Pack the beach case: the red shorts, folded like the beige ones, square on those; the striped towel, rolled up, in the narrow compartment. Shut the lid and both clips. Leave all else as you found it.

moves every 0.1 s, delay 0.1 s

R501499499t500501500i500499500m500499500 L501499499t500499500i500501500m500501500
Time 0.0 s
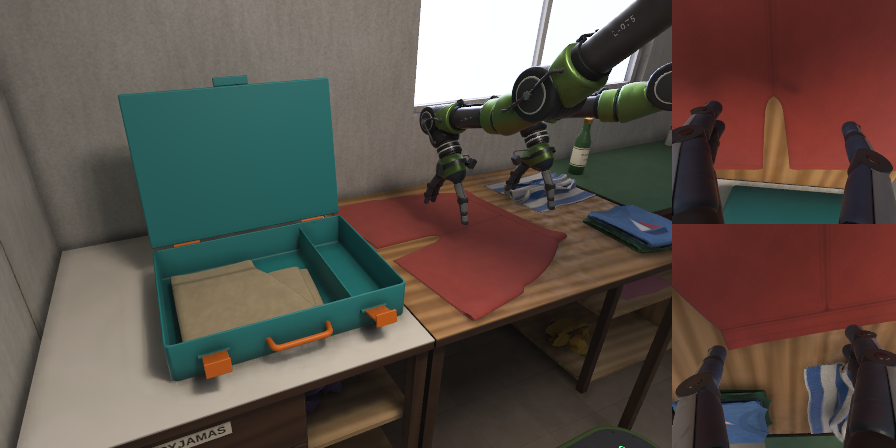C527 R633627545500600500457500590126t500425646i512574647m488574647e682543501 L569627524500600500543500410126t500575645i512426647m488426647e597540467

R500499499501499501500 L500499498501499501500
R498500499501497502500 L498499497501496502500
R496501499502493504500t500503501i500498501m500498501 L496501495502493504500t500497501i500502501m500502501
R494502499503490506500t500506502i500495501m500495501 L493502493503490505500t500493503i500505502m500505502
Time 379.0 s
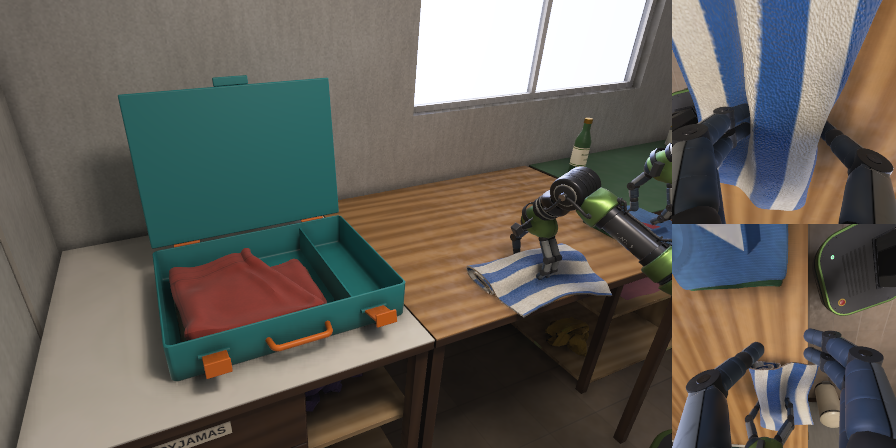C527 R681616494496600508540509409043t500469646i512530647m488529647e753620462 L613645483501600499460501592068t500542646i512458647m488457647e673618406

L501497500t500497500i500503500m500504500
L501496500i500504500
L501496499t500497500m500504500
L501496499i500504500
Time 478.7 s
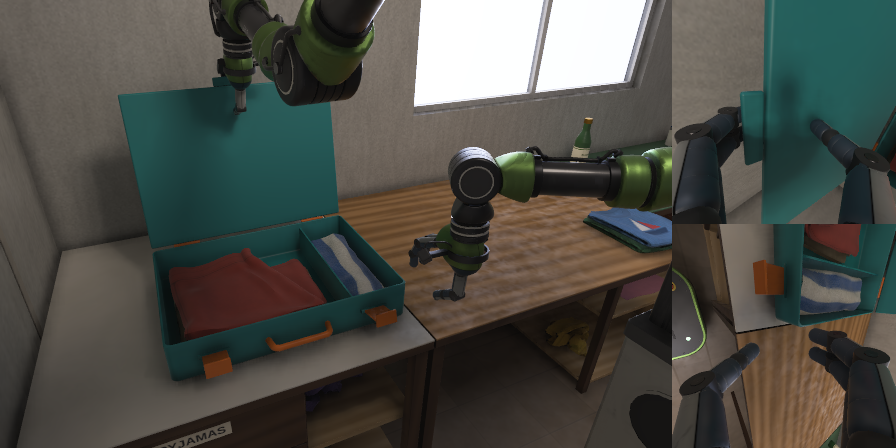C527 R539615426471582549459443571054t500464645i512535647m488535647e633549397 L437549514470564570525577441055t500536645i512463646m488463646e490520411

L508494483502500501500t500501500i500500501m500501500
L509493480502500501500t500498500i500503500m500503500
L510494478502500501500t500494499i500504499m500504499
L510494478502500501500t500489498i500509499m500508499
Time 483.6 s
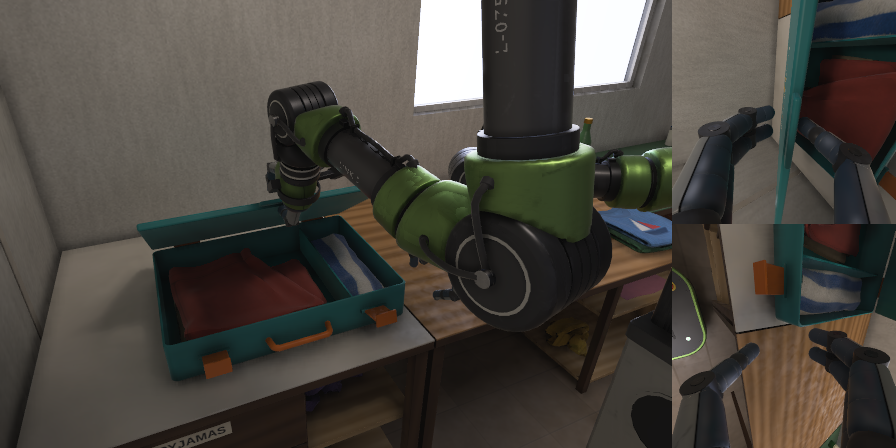C527 R539615426471582549459443571054t500464645i512535647m488535647e632549397 L471580434467555577522583449025t500523647i512481646m488481646e536547333

L508526483499500499500t500497498
L508526483
L507526484t500497499
L507527484499500500500t500497499
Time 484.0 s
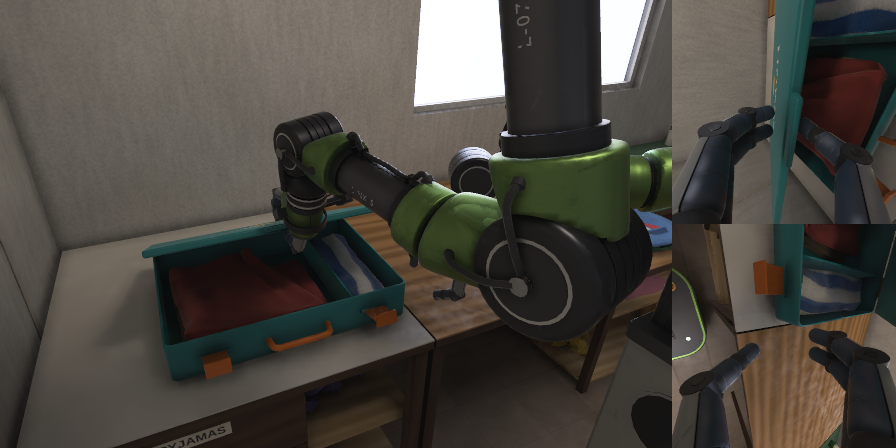C527 R539615426471582549459443571054t500464645i512535647m488535647e632549397 L474589428468556576523583448024t500522645i512481646m488481646e541545328

L507528485
L506529486t500497500
L506529488499499500500
L505530490
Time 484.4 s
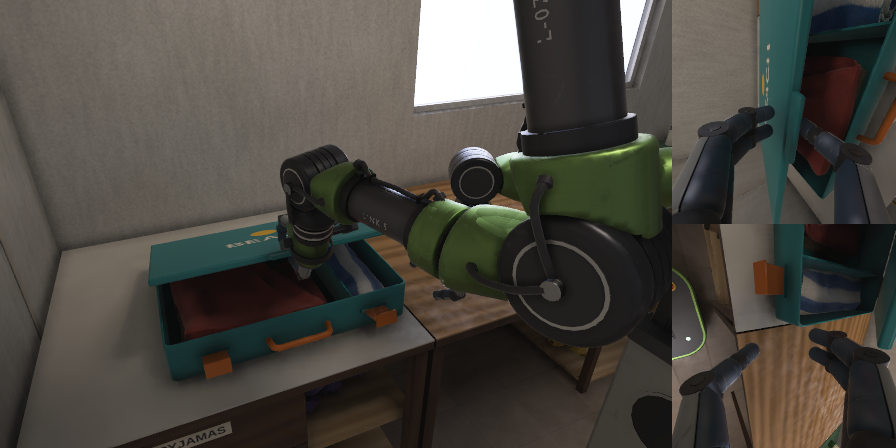C527 R539615426471582549459443571054t500464645i512535647m488535647e632549397 L476599423468557576523582448022t500521645i512481646m488481646e545543325

L505530491498500499500i500499500
L504528492
L503525493
L503521494t500499499
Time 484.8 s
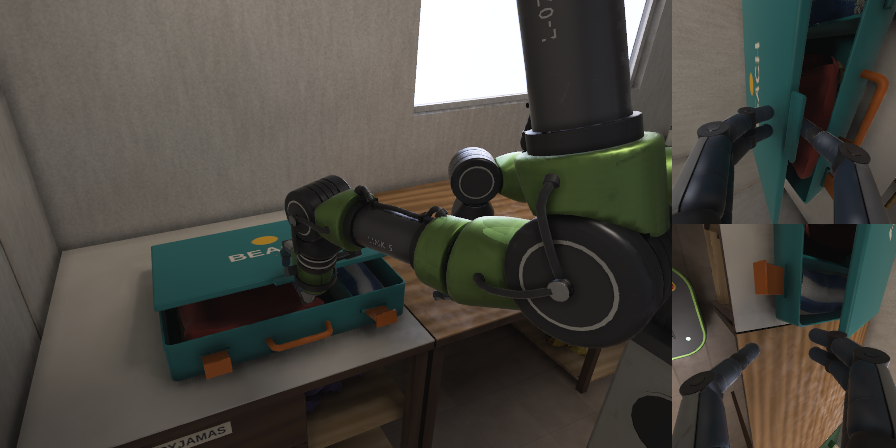C527 R539615426471582549459443571054t500464645i512535647m488535647e632549397 L477611420468558575523581446022t500520646i512480646m488481646e546543325

L502517496
L502512497499500500500
L501509498
L501505498t500499500
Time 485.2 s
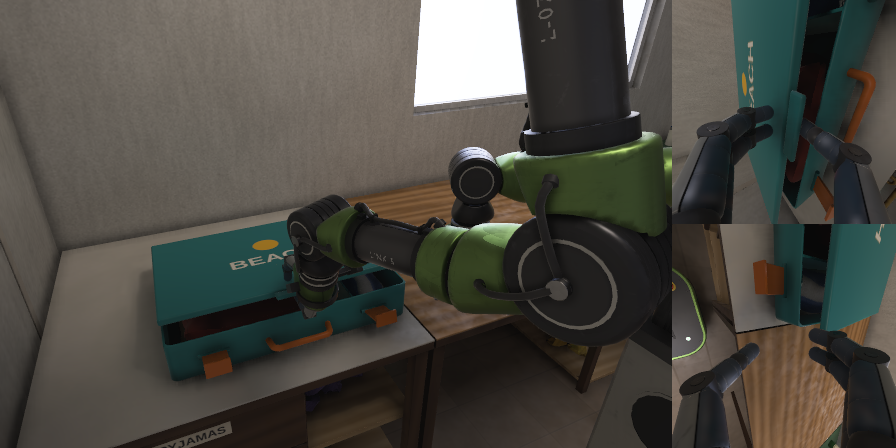C527 R539615426471582549459443571054t500464645i512535647m488535647e632549397 L478616419468559575523581446023t500520645i512480646m488481646e546543325

hold
L501500499
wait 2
R500501498
R498503497501499500500t500499500i500501500m500501500 L500500499
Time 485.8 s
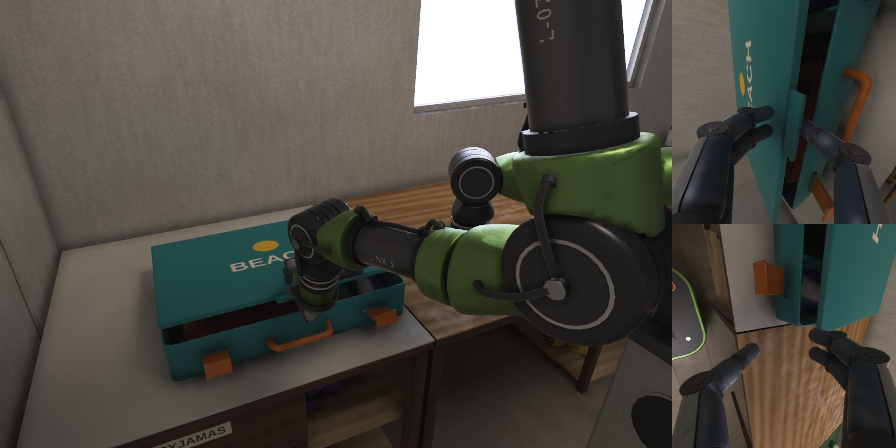C527 R539615426471582549459443571054t500464645i512535647m488535647e632549397 L478617419468559574523581446023t500521646i512480646m488481646e545543325

R496505496 L500501499
R495506496502499501500t500497500i500503500m500503500 L500503499
R494508495503498502500 L500503499
R493510494503498502500t500497500i500503500m500503500 L500504499
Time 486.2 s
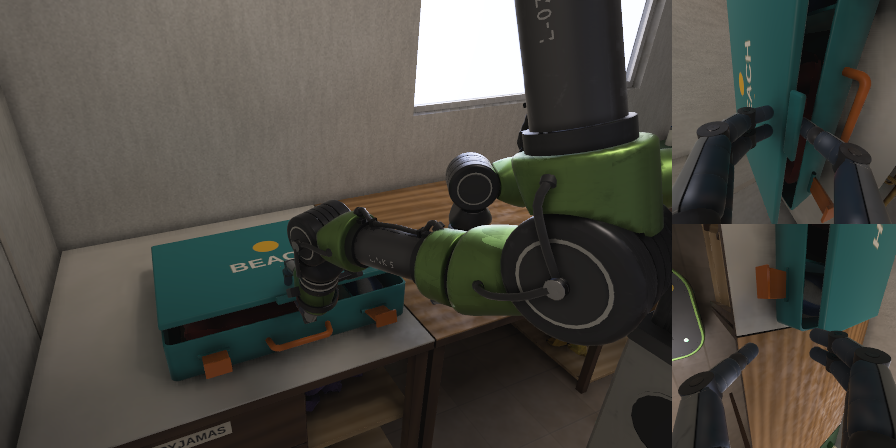C527 R537617425470581550459441570058t500462645i512537647m488537647e631549397 L478618419469559574523581446023t500521646i512480646m488481646e545543326

R491512494503497503500 L500504499
R491512494504497503500t500497500i500504500m500504500 L500505498
R491512494504497503500i500503500m500503500 L499505498
R491511494504497503500t500496500i500504500m500504500 L499505498
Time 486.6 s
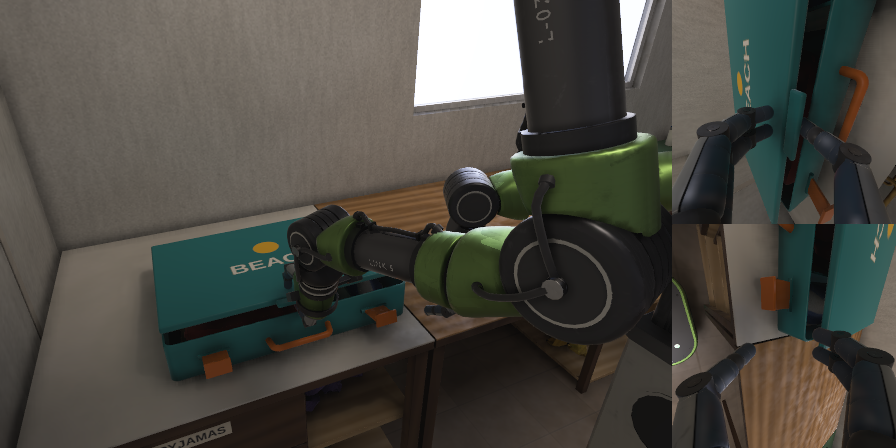C527 R534621423466578553458437565064t500459645i512540647m488540647e630549398 L478620419468559574523581446023t500521646i512480646m488481646e545544326

R490511494504497503500 L499505499
R490510494504497503500t500496500i500504500m500504500 L499505499t500499499
R491509494505496503500 L499505499
R492509495505496503500t500496500i500504500m500504500 L499504499t500500499m500499500
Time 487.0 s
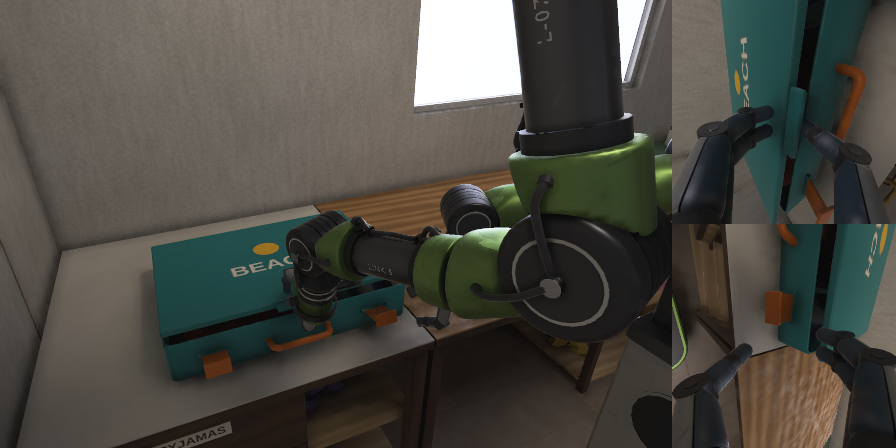C527 R530625421461574555458432561071t500455645i512544647m488544647e628549398 L477622418468559574523581446023t500521645i512480646m488481646e545544327

R492508495504496503500 L499504498
R492506497503497503500t500497500i500504500m500504500 L499504498t500499500
R492505498503497503500t500497500 L499504498
R492505500503496503500t500496500i500504500m500504500 L498504499
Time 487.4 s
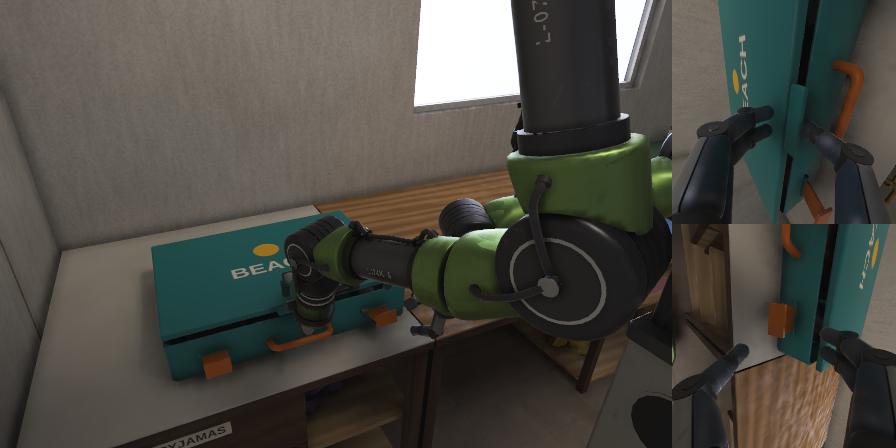C527 R527628420456569557458428555079t500452645i512548647m488548647e626550398 L476624418469559574523581446024t500522645i512480646m488480646e545544328

R492505501503496503500 L498504499
R492504502503496503500t500497500i500504500m500504500 L498504499
R492504502503497502500t500497500 L499503498
R492504503503497502500t500496500i500504500m500504500 L499503498
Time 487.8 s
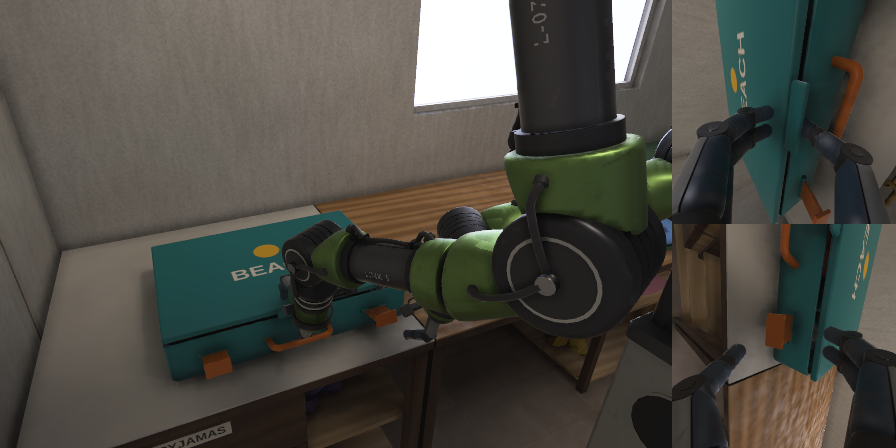C527 R524629420451565558458424550087t500448645i512551647m488551647e625550398 L476625418468559574523581446024t500522645i512480646m488480646e544545329

R492503503503496503500t500496500 L499502498t500498500
R493502504503496503500t500496500i500504500m500504500 L499503499t500499500i500499500
R493502505503497503500 L499503499
R492502507503498502500t500497500i500503500m500503500 L499503499
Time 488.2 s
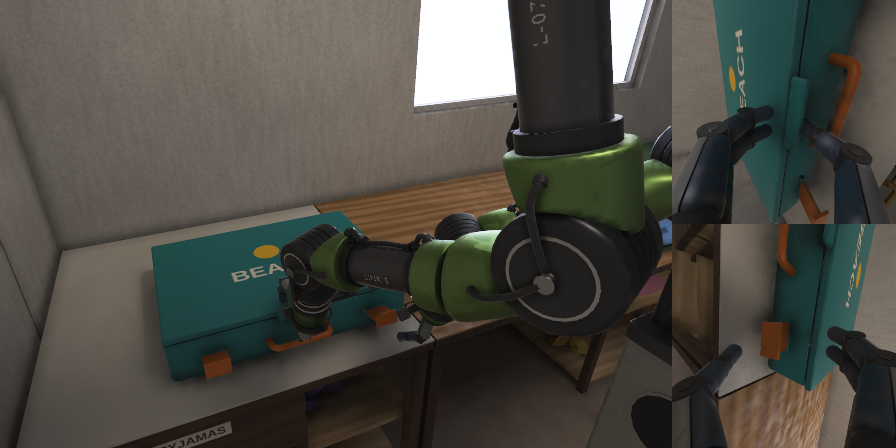C527 R521630422447562558459421546095t500443645i512555647m488555647e623550398 L475627417469559574523581446024t500522646i512480646m488480646e544545329

R491502509503499502500 L499503499
R490502510t500498500i500502500m500502500 L499503499
R492502510501500501500 L500503499t500501500
R493501509501500501500 L500502499
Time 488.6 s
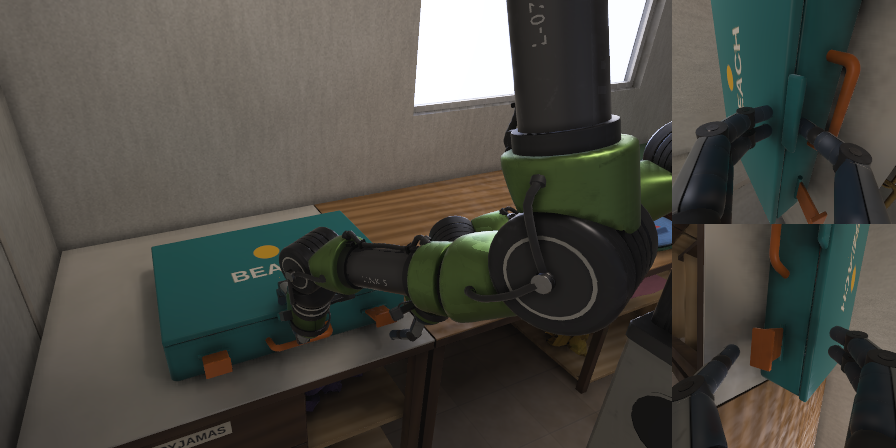C527 R517631425445559559460419543100t500441645i512558647m488558647e621550398 L474628417468559574523581446024t500521645i512480647m488480646e544545330

R496501507501500501500
R497500505
L501500500
hold
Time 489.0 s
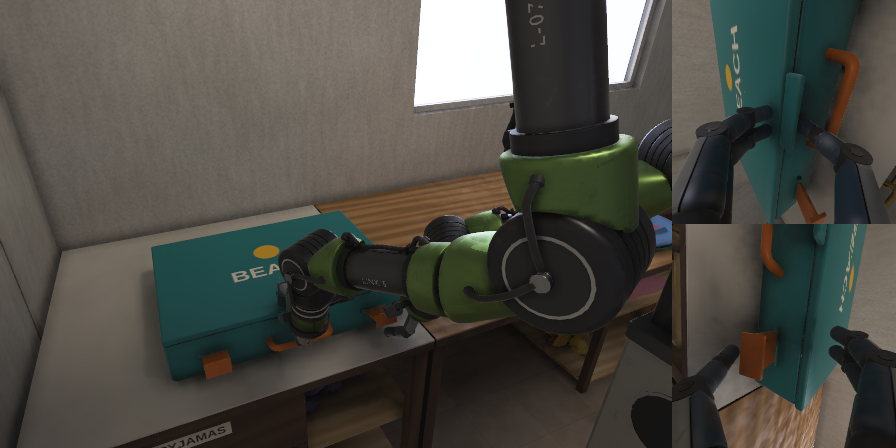C527 R515632427444558559460418542101t500440645i512558647m488558647e618550398 L474628417468559574523581446025t500522645i512480647m488480646e544545330

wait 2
R500499501
R500498502
R499496503 L501500499
R499495504t500501500
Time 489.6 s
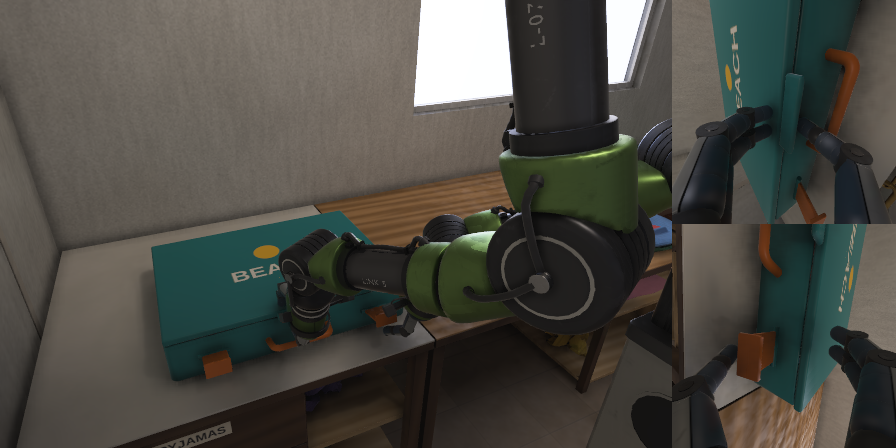C527 R515631428444558559460418542101t500440645i512558647m488558647e618550399 L474628417468559574523581446025t500522645i512480647m488480646e544545330

R499493504i500499500m500499500
R498492504i500498500m500498500
R499492502t500506501i500497500m500497500 L501500500
R500493501t500512501i500492501m500492501
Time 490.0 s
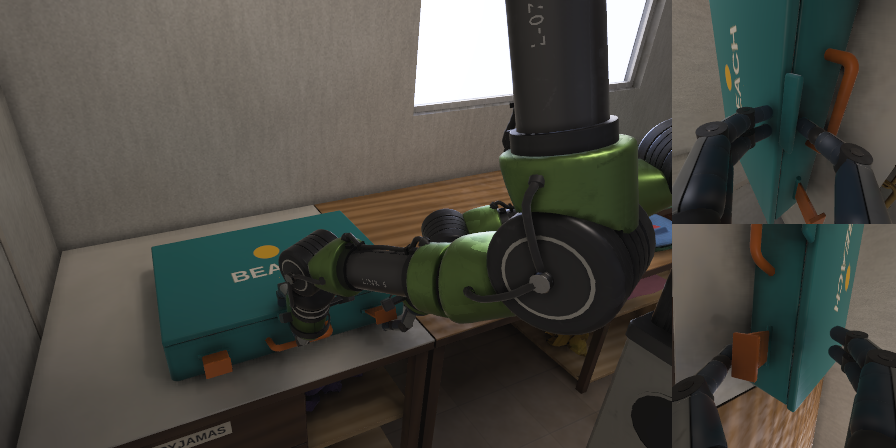C527 R514629429444558559460418542100t500441645i512557647m488557647e618550399 L474629417468559574523581446025t500522645i512479647m488480646e544545330

R502493499t500520501i500486501m500487501
R502493499t500517500i500487501m500487501 L501500499
R502493499t500493499i500503499m500503499
R501493499t500488499i500506499m500506499 L501501499
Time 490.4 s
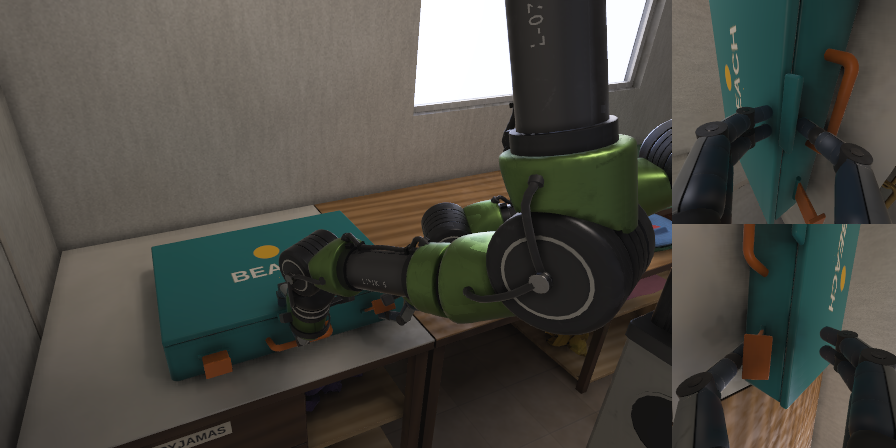C527 R514627430444558559460418542070t500458647i512545648m488546648e619550399 L474629417468559574523581446025t500522645i512479647m488480646e544545330

R501493500t500488499
R501493501t500498499i500501499m500501499
R501493502
R500492502t500503500i500498500m500498500
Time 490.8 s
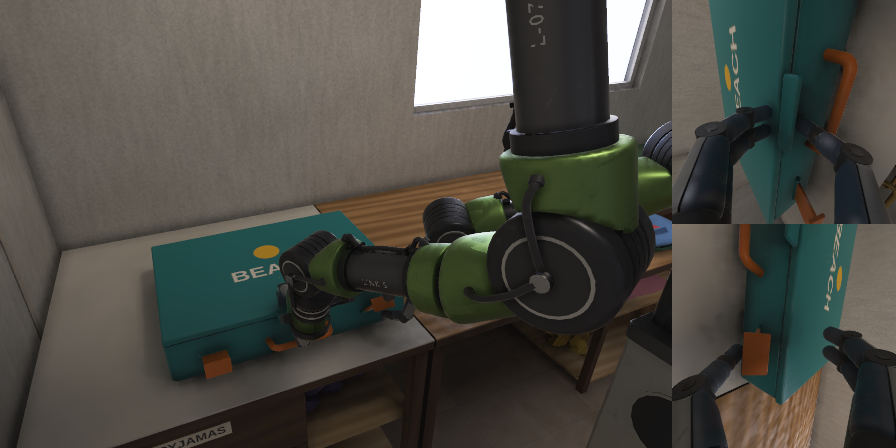C527 R515625430444558559460418542087t500447645i512551647m488551647e620550398 L474629417468559574523581446026t500522645i512479647m488479646e544545330

R499492503t500505500i500496500m500496500
R499492504t500510500i500492500m500492500 L501501500i500501500m500500501
R499493505t500514500i500490500m500490500
R499494505t500499500i500501500m500501500 L500501500m500501500
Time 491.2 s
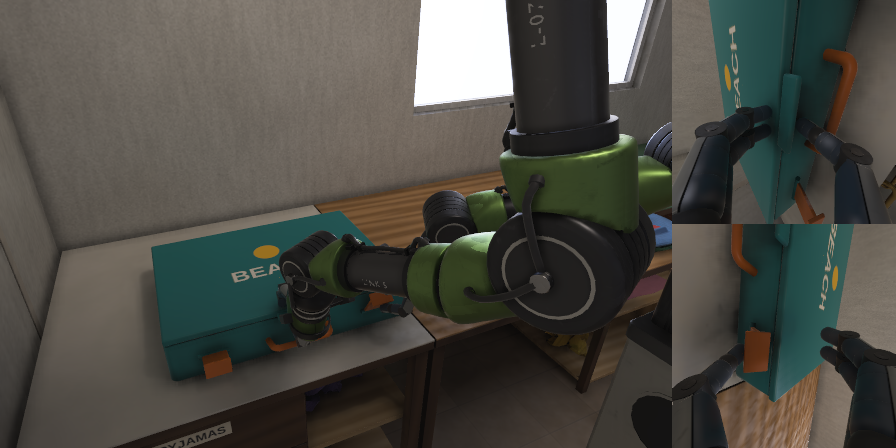C527 R514622431444558559460418542077t500452645i512546646m488547646e621550398 L475629417468559574523581446026t500522645i512479647m488479647e544545330

R499496504m500504500
R499497503t500492500 Li500502500
R499498502t500497500 Lm500502500
hold
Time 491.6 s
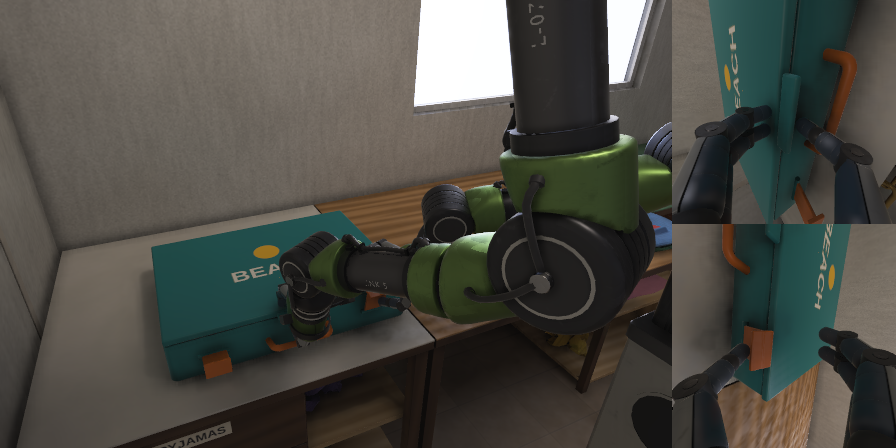C527 R514621432444558559461418542077t500452645i512546647m488547647e621550399 L474629417468559574523581446026t500522645i512478647m488478647e544545331

hold
Li500503499m500503499
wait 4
R500501500 Lm500503499
hold
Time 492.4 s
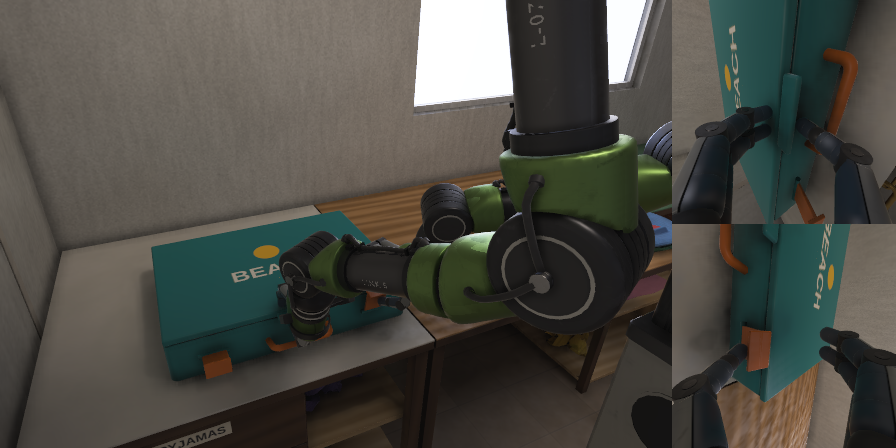C527 R514620433444558559461418542079t500451645i512547646m488547646e620550399 L474629417468559574523581446026t500522645i512479646m488479647e544545331

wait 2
R501499500t500501500
R500498501i500499500m500499500
R500498502 L501502500i500503500m500503500
R499498503
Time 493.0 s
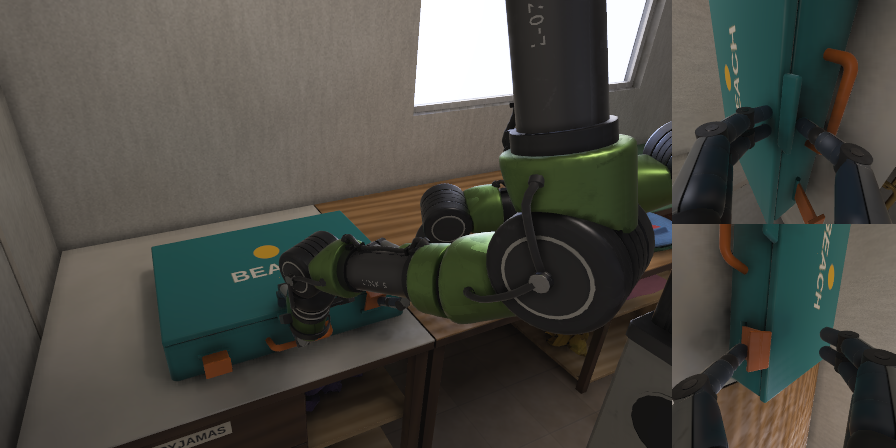C527 R514621433444558559460418542078t500452645i512547646m488547646e620550399 L474629417468559574523581446026t500522645i512479646m488479646e544545331

R499498504t500501500
R498499505
R498500505t500505500i500496500m500496500 Lm500504499
R499500505t500508500i500493500m500493500
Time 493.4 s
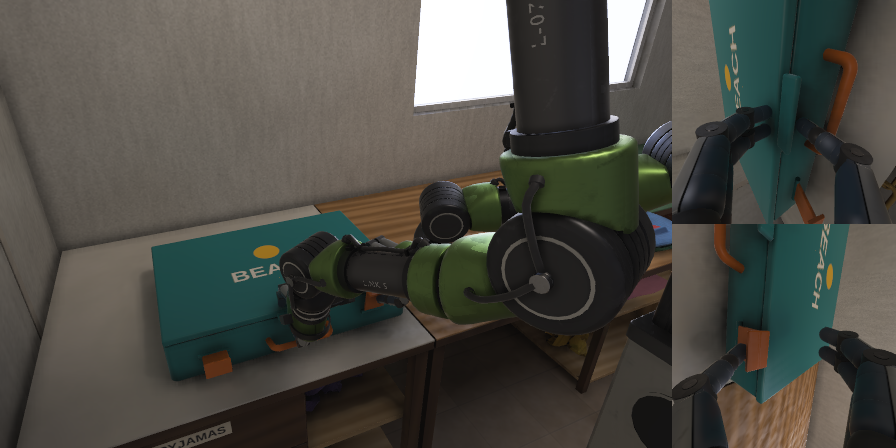C527 R513620434444558559461418542077t500452645i512546646m488546646e620550399 L474629417468559574523581446026t500522645i512479647m488479647e544545331

R499500504t500501500i500499500m500499500
Rt500498500i500502500m500502500
R499499502t500497500
Rt500498500 Lm500504499
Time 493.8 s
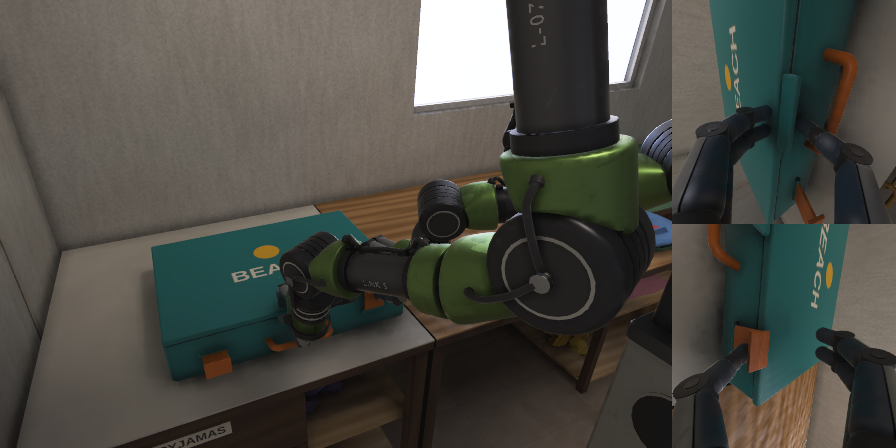C527 R512620436444558559460418542073t500454645i512544646m488544646e619550399 L474629417468559575523581446026t500522645i512479647m488479647e544545331

hold
Li500504499
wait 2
R500500501 Lm500504499
R500500502
R500500503
R499500503t500501500 Lm500505499
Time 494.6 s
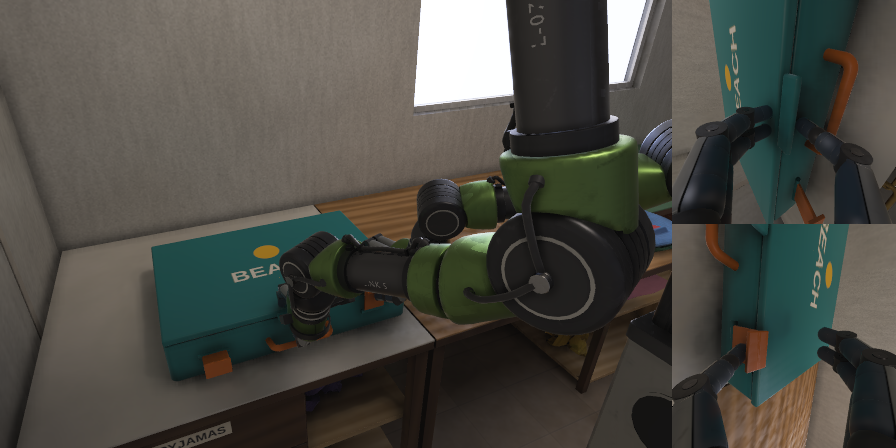C527 R512620436444558559460419542075t500452645i512545646m488545646e619550399 L474629417468559575523581446026t500522645i512479647m488479647e544545331

R499500503
R499501504t500502501
hold
Rt500503501
